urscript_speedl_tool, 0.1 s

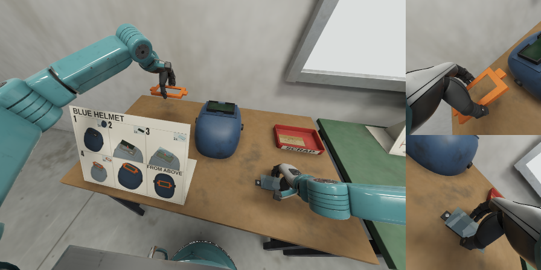R 281 504 205, 0 100 2, 23 -2 97, 54, tips 15 12 125, 24 81 126, 6 81 126. L -144 299 523, 0 100 2, -21 2 -98, 67, tips 15 -4 124, 21 -86 125, 4 -86 125. Base. Camera 535, 0 75 67, 100 0 0

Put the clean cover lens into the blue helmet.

speedl(in_tool([-0.001, -0.003, -0.052, 0.00, 0.00, 0.00]), a=5) # right
rq_move(151) # right
set_thumb([0.000, 0.000, 0.000]) # right
set_index([0.000, 0.000, 0.000]) # right
set_middle([0.000, 0.000, 0.000]) # right
speedl(in_tool([0.000, 0.000, 0.000, 0.00, 0.00, 0.00]), a=5) # left
rq_move(117) # left
set_thumb([0.000, 0.000, 0.000]) # left
set_index([0.000, 0.000, 0.000]) # left
set_middle([0.000, 0.000, 0.000]) # left
set_base([0.000, 0.000, 0.00])
